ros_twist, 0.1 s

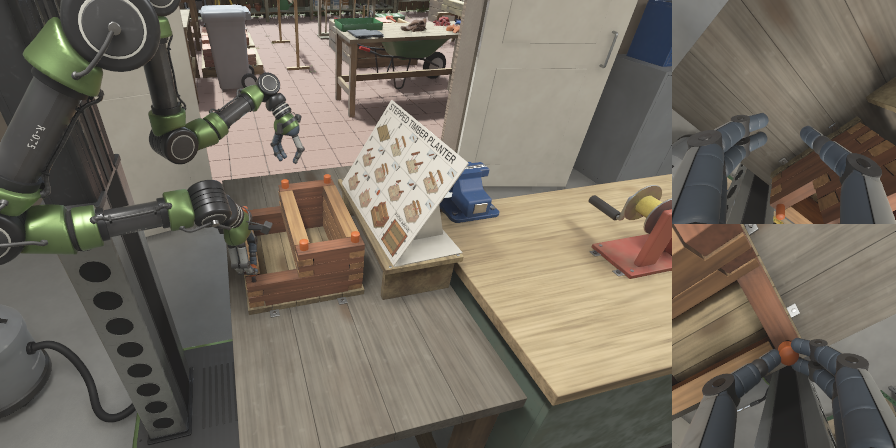R 223 -148 963, 16 -5 -99, -38 -92 -1, 9, tips 0 -11 144, 12 16 146, -12 15 146. L 394 339 993, 0 -1 -100, 70 -71 0, 35, tips 0 27 145, 12 -25 146, -12 -26 146. Base. Camera 230 -921 1626, 21 78 -59, 97 -25 1

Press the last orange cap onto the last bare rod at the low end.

right_twist: {linear: {x: 0.004, y: 0.007, z: -0.040}, angular: {x: -0.13, y: 0.12, z: 0.00}}
right_gripper: {position: 0.000}
right_thumb: {thumb_x: 0.000, thumb_y: 0.000, thumb_z: 0.000}
right_index: {index_x: 0.000, index_y: 0.000, index_z: 0.000}
right_middle: {middle_x: 0.000, middle_y: 0.000, middle_z: 0.000}
left_twist: {linear: {x: 0.000, y: 0.000, z: 0.000}, angular: {x: 0.00, y: 0.00, z: 0.00}}
left_gripper: {position: 0.035}
left_thumb: {thumb_x: 0.000, thumb_y: 0.000, thumb_z: 0.000}
left_index: {index_x: 0.000, index_y: 0.000, index_z: 0.000}
left_middle: {middle_x: 0.000, middle_y: 0.000, middle_z: 0.000}
cmd_vel: {linear: {x: 0.000, y: 0.000}, angular: {z: 0.00}}
